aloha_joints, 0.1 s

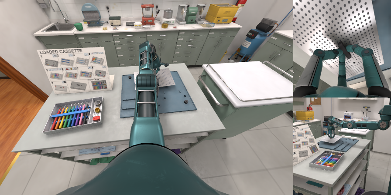R joints -2 77 29 -32 -82 -128, 724 -30 68, -1 0 -100, -62 79 0, 7, tips 0 -6 146, 18 10 152, -7 4 147. Torso joints 530. Base. Camera 106 2 559, 63 2 -78, 3 -100 0
[-0.043, 1.345, 0.501, -0.558, -1.423, -2.229, 0.05, 0.000, -0.006, 0.146, 0.018, 0.010, 0.152, -0.007, 0.004, 0.147, 0.530, 0.000, 0.000, 0.000]

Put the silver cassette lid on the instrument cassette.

[-0.043, 1.338, 0.507, -0.559, -1.423, -2.230, 0.11, 0.000, 0.008, 0.135, -0.018, -0.011, 0.124, 0.018, -0.010, 0.126, 0.549, 0.000, 0.000, 0.000]
